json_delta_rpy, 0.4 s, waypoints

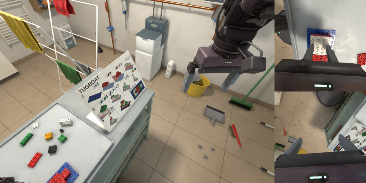R 386 -220 423, 0 0 -100, 0 100 0, 110. L 157 380 54, -1 0 -100, 59 80 0, 37. Base. Camera 129 -6 702, 66 -2 -75, -4 -100 0

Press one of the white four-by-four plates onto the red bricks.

{"right": {"position": {"x": 1.2, "y": 2.3, "z": 0.7}, "rotation": {"roll": -0.2, "pitch": 0.0, "yaw": 0.0}}, "left": {"position": {"x": -0.2, "y": -0.5, "z": -13.2}, "rotation": {"roll": 1.4, "pitch": -1.2, "yaw": 0.0}}, "base": {"forward": 0.1, "left": 0.0, "turn_left": 0.0}}
